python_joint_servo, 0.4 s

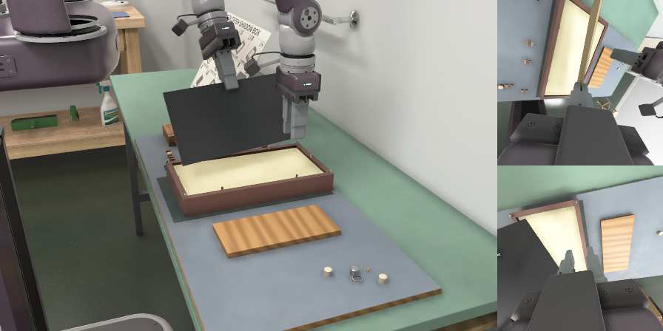R joints -6 45 26 86 0 22 6, 468 -148 164, 0 0 -100, 1 -100 0, 26. L joints -16 -2 82 75 71 28 -38, 379 -3 226, 11 -49 -87, 16 -85 50, 1. Torso joints 832. Base. Camera 83 -976 524, 30 85 -44, 94 -33 0
right.servo_j([-0.101, 0.788, 0.459, 1.505, -0.008, 0.388, 0.097])
right.gripper.move(0.026)
left.servo_j([-0.275, -0.035, 1.423, 1.309, 1.232, 0.485, -0.662])
left.gripper.move(0.001)
torso.move(0.832)
base.move(0.000, 0.000, 0.000)

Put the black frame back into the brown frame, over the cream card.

right.servo_j([-0.101, 0.777, 0.458, 1.513, -0.006, 0.392, 0.096])
left.servo_j([-0.326, 0.064, 1.476, 1.217, 1.521, 0.509, -0.876])
left.gripper.move(0.000)
torso.move(0.829)
